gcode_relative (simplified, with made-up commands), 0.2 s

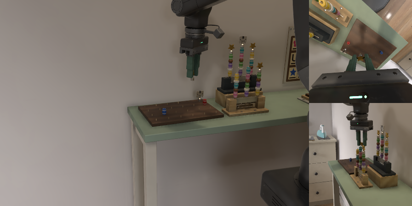R 505 217 976, 3 3 -100, -68 73 0, 24. Camera -578 574 1262, 93 -19 -33, -21 -98 -1

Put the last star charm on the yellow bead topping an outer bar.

G91 G1 X-15.7 Y-37.8 Z21.1 A0.1 B-0.2 C14.8 S16.1
